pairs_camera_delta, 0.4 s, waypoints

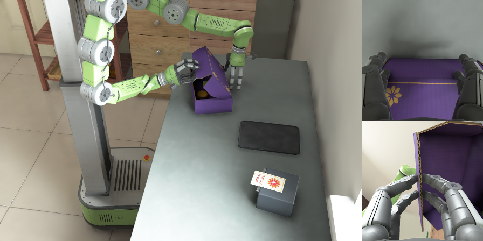R 74 -232 1821, 95 -27 -13, 29 70 65, 1, tips 18 -14 145, 18 3 144, -18 3 146, -18 -14 146. L 241 -200 1939, -11 75 66, 7 66 -74, 126, tips 18 74 147, 18 -74 147, -18 -74 147, -18 73 146. Base. Camera 1208, -1 -75 -66

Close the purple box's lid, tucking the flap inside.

R: position x=-4 y=+7 z=+3 rotation rx=-0.5 ry=-3.9 rz=+4.6 grip=+17 thumb thumb_x=+0 thumb_y=-11 thumb_z=+1 index index_x=+0 index_y=+14 index_z=+1 middle middle_x=+0 middle_y=+14 middle_z=+0 ring ring_x=+0 ring_y=-9 ring_z=+0 | L: position x=-1 y=+0 z=-1 rotation rx=-0.3 ry=+0.1 rz=+0.4 thumb thumb_x=+0 thumb_y=+0 thumb_z=+0 index index_x=+0 index_y=+0 index_z=+0 middle middle_x=+0 middle_y=-1 middle_z=+1 ring ring_x=+0 ring_y=+3 ring_z=-1 | base forward=+0 left=+0 turn_left=+0.0
